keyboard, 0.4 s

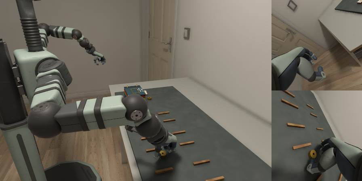R 91 446 474, 0 100 1, 73 -1 68, 22, tips 13 15 90, 13 63 91, 5 37 62, -8 34 56. L -281 333 1307, 0 100 0, -89 0 -46, 15, tips 14 -20 91, 14 -59 92, 5 -36 62, -8 -34 55. Base. Camera 469, -1 39 92, 100 2 0

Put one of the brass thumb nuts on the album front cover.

R> a1 f11 w1 x7 thumb 1 4 0 index 2 -5 0
